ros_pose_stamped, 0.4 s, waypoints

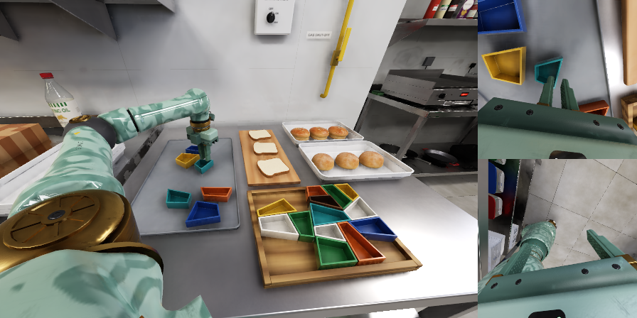R 348 -329 1088, 0 0 -100, -1 -100 0, 110. L 413 579 942, 1 -1 -100, 33 -94 1, 15. Base. Head 50 34. Camera 160 68 1304, 53 64 -56, 77 -64 0
right_pose: {position: {x: 0.3480, y: -0.3288, z: 1.0875}, orientation: {x: 1.000, y: -0.003, z: 0.001, w: 0.000}}
right_gripper: {position: 0.1100}
left_pose: {position: {x: 0.4127, y: 0.5785, z: 0.9415}, orientation: {x: 0.986, y: 0.166, z: 0.003, w: 0.004}}
left_gripper: {position: 0.0152}
base: {forward: 0.0000, left: 0.0000, turn_left: 0.000}
head: {pan: 0.878, tilt: 0.592}

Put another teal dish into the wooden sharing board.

left_pose: {position: {x: 0.4134, y: 0.5769, z: 0.9020}, orientation: {x: 0.986, y: 0.166, z: -0.001, w: 0.000}}
base: {forward: 0.0002, left: 0.0001, turn_left: 0.000}
